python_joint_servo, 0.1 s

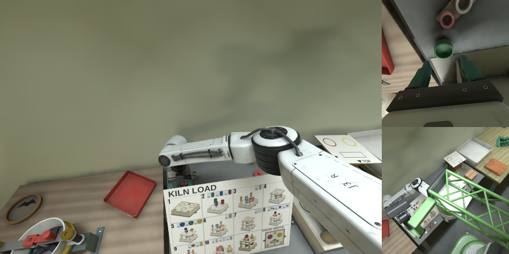R joints 21 70 -111 75 95 -74 -118, 813 119 838, -34 5 -94, -15 -99 0, 70. Torso joints 552. Base. Camera 522 169 1480, 71 -23 -67, -31 -95 0
arm.servo_j([0.373, 1.226, -1.942, 1.306, 1.650, -1.288, -2.053])
arm.gripper.move(0.070)
torso.move(0.552)
base.move(0.000, 0.000, 0.000)

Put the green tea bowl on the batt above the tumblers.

arm.servo_j([0.366, 1.216, -1.946, 1.285, 1.645, -1.277, -2.062])
